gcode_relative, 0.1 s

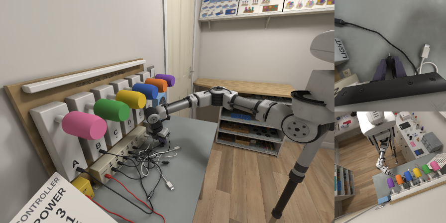R 819 -47 852, -7 -36 -93, -98 21 -1, 24. Base. Camera 503 604 1391, 36 -83 -43, -92 -39 -2

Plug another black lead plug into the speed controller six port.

G91 G1 X0.0 Y0.0 Z0.0 A0.0 B0.0 C-0.5 S0.0
